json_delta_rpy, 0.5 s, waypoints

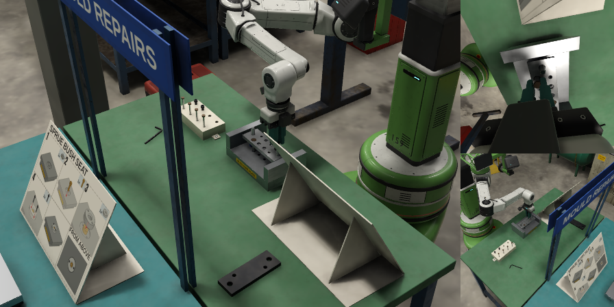R 710 149 970, 0 0 -100, 100 5 0, 14. Base. Camera 1597 1390 2103, -40 -68 -61, -85 52 -3

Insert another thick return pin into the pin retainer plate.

{"arm": {"position": {"x": -0.2, "y": -0.5, "z": -20.3}, "rotation": {"roll": 0.0, "pitch": -0.1, "yaw": 0.0}, "grip": 0.00}, "base": {"forward": 0.1, "left": 0.0, "turn_left": 0.0}}
